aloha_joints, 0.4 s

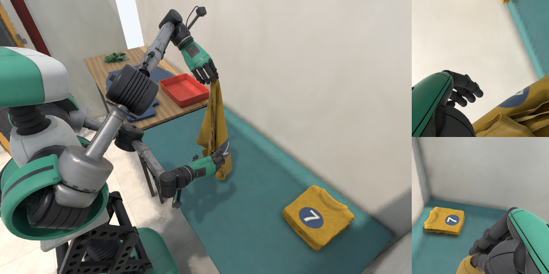R joints 129 -12 -114 43 -87 115 -33, 555 -23 1366, 48 -9 -87, -18 -98 0, 0, tips 14 42 124, 21 49 125, 5 50 126, -12 47 122, -28 49 109. L joints 53 -14 -83 82 -29 -105 3, 454 -126 1101, 59 76 -27, -79 62 0, 70, tips 15 -4 125, 21 -89 125, 4 -90 125, -12 -90 122, -28 -92 108. Torso joints 374. Base. Camera 146 -614 1717, 40 64 -66, 84 -54 -2
[0.927, -0.248, -1.440, 1.428, -0.506, -1.840, 0.054, 0.73, 0.015, -0.004, 0.125, 0.021, -0.089, 0.125, 0.004, -0.090, 0.125, -0.012, -0.090, 0.122, -0.028, -0.092, 0.108, 2.251, -0.206, -1.992, 0.757, -1.523, 2.008, -0.571, 0.00, 0.014, 0.042, 0.124, 0.021, 0.049, 0.125, 0.005, 0.050, 0.126, -0.012, 0.047, 0.122, -0.028, 0.049, 0.109, 0.374, 0.000, 0.000, 0.000]

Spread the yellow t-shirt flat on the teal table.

[1.002, -0.338, -1.442, 1.222, -0.428, -1.857, 0.141, 0.73, 0.014, -0.004, 0.125, 0.021, -0.090, 0.125, 0.004, -0.090, 0.125, -0.012, -0.090, 0.122, -0.028, -0.092, 0.109, 2.253, -0.202, -1.991, 0.764, -1.522, 2.007, -0.567, 0.00, 0.020, 0.078, 0.104, 0.019, 0.028, 0.115, 0.005, 0.038, 0.120, -0.012, 0.048, 0.122, -0.028, 0.049, 0.109, 0.374, 0.000, 0.000, 0.000]
